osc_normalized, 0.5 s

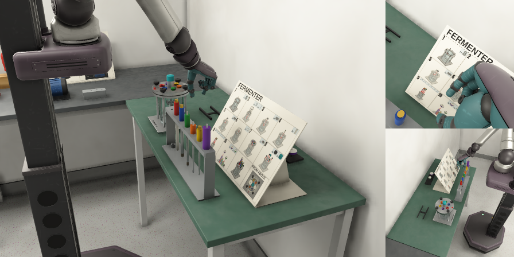R 422 -62 289, -6 22 -97, 95 30 1, 17, tips 15 24 125, 15 70 126, 6 43 74, -10 40 67, -22 39 60. Base. Camera 75 -1169 711, 26 86 -43, 96 -28 0

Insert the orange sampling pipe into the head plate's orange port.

[-0.128, -0.273, -0.234, 0.030, 0.009, 0.045, 0.63, 0.000, 0.000, 0.000, 0.000, 0.000, 0.000, 0.000, 0.000, 0.000, 0.000, 0.000, 0.000, 0.000, 0.000, 0.000, 0.000, 0.000, 0.000]
